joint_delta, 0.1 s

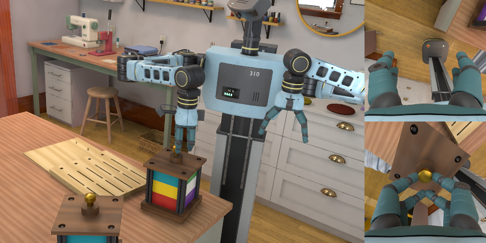R joints 93 35 -83 97 -86 98 43, 478 -114 212, 0 0 -100, -94 -34 0, 20, tips 19 -18 130, 19 18 130, -19 6 126, -19 -5 126. L joints 101 53 -76 122 -72 105 -18, 370 169 277, 0 0 -100, 0 -100 0, 112, tips 19 66 131, 19 -66 131, -19 -66 131, -19 66 131. Torso joints 722. Base. Camera 1513 147 712, -90 -24 -36, -28 96 8

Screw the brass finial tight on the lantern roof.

R502492498487501502600486t500518492i500472487m500486492r500514493 B500500500
